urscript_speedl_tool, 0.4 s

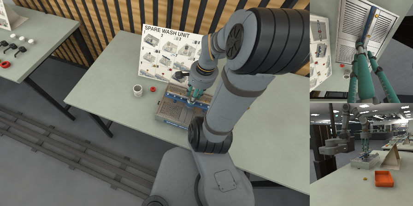R 180 604 371, 0 100 0, 63 0 -78, 39. Base. Camera 1579, 0 87 49, 100 0 0

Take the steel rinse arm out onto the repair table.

speedl(in_tool([0.002, -0.001, -0.047, 0.00, 0.00, 0.00]), a=5)
rq_move(254)
set_base([0.000, 0.000, 0.000])
